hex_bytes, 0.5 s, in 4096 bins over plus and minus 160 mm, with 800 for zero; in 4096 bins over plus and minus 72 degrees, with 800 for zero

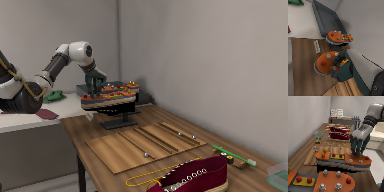R -226 244 1049, 0 100 0, 31 0 95, 23, tips 15 27 124, 24 65 125, 6 66 125, -10 40 62, -22 39 56. Base. Camera 418, 0 24 97, 100 1 0

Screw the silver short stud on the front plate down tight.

89692D7F3800800800C7E80681E8028008008008008008008027FE82C8097FF812800800800
